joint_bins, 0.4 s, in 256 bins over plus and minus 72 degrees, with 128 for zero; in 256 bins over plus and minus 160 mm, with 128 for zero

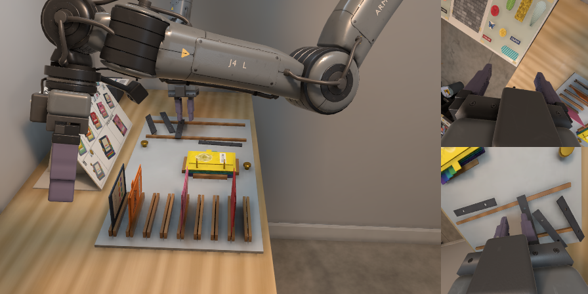R joints 40 73 -113 95 -16 -7 49, 186 -434 900, 0 18 -98, 80 -59 -11, 29. L joints 33 9 -11 79 -28 -99 24, 635 266 1177, 25 28 -93, -12 -94 -31, 94. Torso joints 786. Base. Camera 657 779 1496, -39 -78 -48, -90 43 4

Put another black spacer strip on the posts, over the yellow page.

133 122 122 123 125 115 117 78 128 128 128 128 128 128 128 255 129 128 128 128
